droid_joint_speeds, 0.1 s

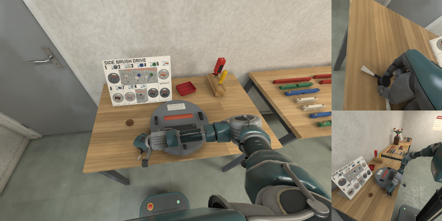R joints 51 31 -98 107 25 -44 38, 383 78 796, 0 0 -100, 53 85 0, 10, tips 15 28 124, 15 62 125, 6 44 68, -10 40 60, -21 40 54. Torso joints 778. Base. Camera 126 -13 1490, 58 -8 -81, -14 -99 0

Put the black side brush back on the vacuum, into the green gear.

[0.00, 0.00, 0.00, 0.00, 0.00, 0.00, 0.00, 1.00, 0.000, 0.000, 0.000, 0.000, 0.000, 0.000, 0.000, 0.000, -0.018, 0.001, 0.009, -0.016, -0.004, 0.010, -0.006, 0.000, 0.000, 0.000, 0.00]
